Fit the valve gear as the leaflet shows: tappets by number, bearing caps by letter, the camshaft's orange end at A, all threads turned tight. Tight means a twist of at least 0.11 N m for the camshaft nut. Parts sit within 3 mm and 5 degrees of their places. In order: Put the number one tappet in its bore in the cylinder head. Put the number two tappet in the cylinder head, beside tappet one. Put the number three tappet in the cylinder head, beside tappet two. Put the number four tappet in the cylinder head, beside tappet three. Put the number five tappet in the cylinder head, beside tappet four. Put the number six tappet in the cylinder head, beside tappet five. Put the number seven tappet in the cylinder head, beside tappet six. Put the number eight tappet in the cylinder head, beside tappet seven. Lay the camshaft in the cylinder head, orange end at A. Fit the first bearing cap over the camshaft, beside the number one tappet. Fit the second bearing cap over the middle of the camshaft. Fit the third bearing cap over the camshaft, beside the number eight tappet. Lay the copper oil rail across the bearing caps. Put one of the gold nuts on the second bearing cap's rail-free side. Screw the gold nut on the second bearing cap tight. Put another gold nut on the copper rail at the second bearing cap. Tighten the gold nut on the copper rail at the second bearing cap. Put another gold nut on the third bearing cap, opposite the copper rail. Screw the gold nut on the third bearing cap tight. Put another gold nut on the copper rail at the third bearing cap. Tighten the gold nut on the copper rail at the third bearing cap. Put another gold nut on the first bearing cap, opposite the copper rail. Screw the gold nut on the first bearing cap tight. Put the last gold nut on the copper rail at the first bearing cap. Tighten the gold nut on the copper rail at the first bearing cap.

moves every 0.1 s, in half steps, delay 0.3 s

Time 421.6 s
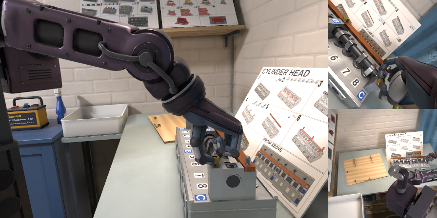C513 R521542330499600500598501518000t507530591i522547592m505538558r492533553l482533548e435479331

Rt506505497
Rt506505497i496495497
Rt506506496
Rt506506496i498494496
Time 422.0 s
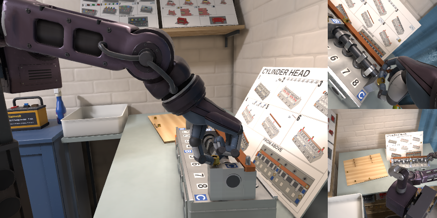C513 R521541330499600500598501518002t509529591i520548592m505538558r492533553l482533548e435479331

Ri499494497
hold
Rt501498500i499502500
Rt501497500i499505500
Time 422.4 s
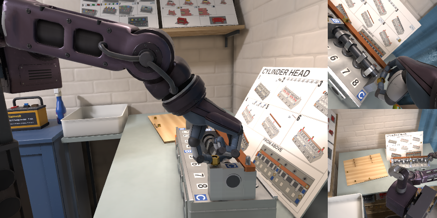C513 R521542330499600500598501518003t514528590i517549592m505538558r492533553l482533548e435479331

Rt500497500
Rt496498500i503503500
Rt492500500i507499500
Rt490501500i509497500
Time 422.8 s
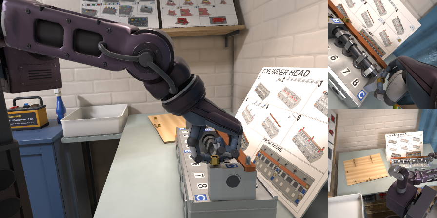C513 R521542330499600500598501518007t516526590i515552592m505538558r492533553l482533548e435479331

Rt492503500i506496500
Rt498504500i502494499
Rt503507499i497492498
Rt505508498i495491497
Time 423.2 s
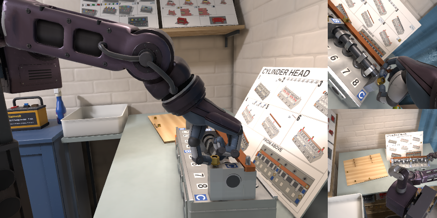C513 R521542330499600500598501518007t507525590i523552592m505538558r492533553l482533548e435479331

Rt506506498
Ri496495497
hold
Rt506505497
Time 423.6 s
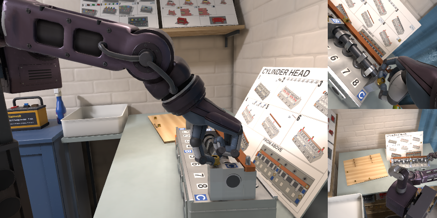C513 R521541330499600500598501518000t507530591i522547592m505538558r492533553l482533548e435479331

Rt506505497i496495497
Rt506506497
Rt506506497i496495497
hold
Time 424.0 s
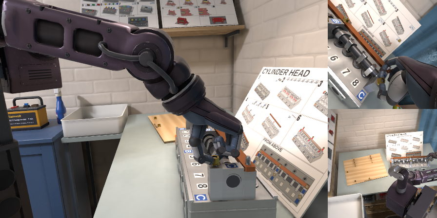C513 R521541330499600500598501518002t510528591i521548593m505538558r492533553l482533548e435479331

Rt504507497
Rt501499499i499501499
Rt501497499i500504499
Ri499505499
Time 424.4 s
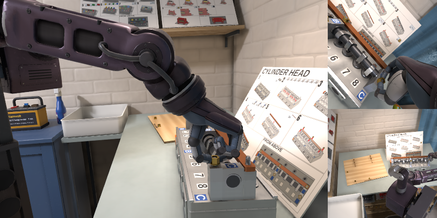C513 R521542330499600500598501518003t515528591i515549593m505538558r492533553l482533548e435479331

Rt498498500i502503500
Rt493499500i506501500
Rt490501500i509498500
Rt490502500i508496500
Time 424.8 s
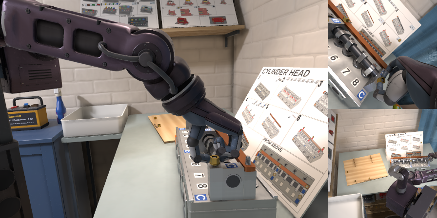C513 R521542330499600500598501518008t516525590i515553591m505538558r492533553l482533548e435479331

Rt496504500i504495500
Rt501506500i498493499
Rt505508498i495492497
Rt506506499
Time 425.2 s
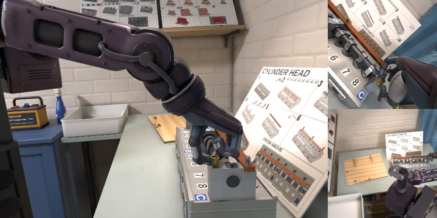C513 R521542330499600500598501518006t506526590i524551592m505538558r492533553l482533548e435479331

hold
Rt506505498i497495497
Ri496495497
Rt506505497
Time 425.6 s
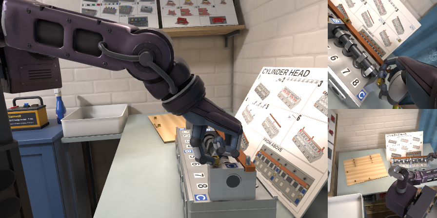C513 R521541330499600500598501518000t507530590i522547592m505538558r492533553l482533548e435479331

Rt506505497i496494497
Rt506505497i497494497
Rt506506497
hold
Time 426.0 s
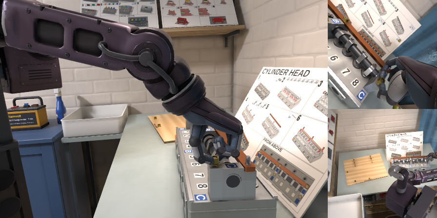C513 R521541330499600500598501518002t510528591i519549592m505538558r492533553l482533548e435479331

Rt502499499i499500499
Rt501498499i499503499
Rt501497499i499505499
Rt499498500i500504500
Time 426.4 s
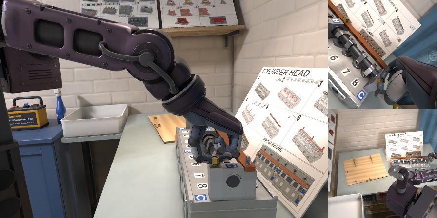C513 R521542330499600500598501518003t515528591i516549592m505538558r492533553l482533548e435479331

Rt495499500i504502500
Rt491500500i508499500
Rt490501500i509496500
Rt494503500i506495500
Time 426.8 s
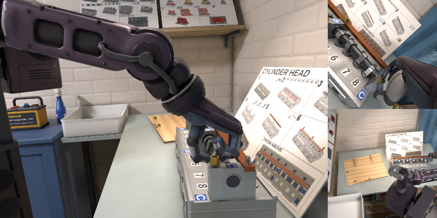C513 R521542330499600500598501518008t515525590i515554592m505538558r492533553l482533548e435479331

Rt499505500i500494499
Rt504508499i496492498
Rt506508498i495492497
Rt506505499
